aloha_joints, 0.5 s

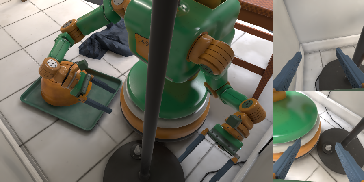R joints 53 40 -58 90 115 -91 92, 276 -47 273, -49 63 -60, 76 65 6, 80. L joints -29 -3 73 143 84 -77 136, 286 316 320, 92 -8 -38, -9 -100 -2, 80. Torso joints 141. Camera 526 332 898, -44 -43 -79, -71 70 1
[-0.500, -0.046, 1.268, 2.492, 1.461, -1.352, 2.380, 1.00, 0.926, 0.695, -1.007, 1.566, 2.015, -1.591, 1.601, 1.00, 0.141]

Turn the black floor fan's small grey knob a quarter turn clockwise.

[-0.526, 0.160, 1.265, 2.470, 1.448, -1.447, 2.548, 1.00, 1.012, 0.362, -1.217, 1.517, 1.664, -1.536, 1.624, 1.00, 0.141]
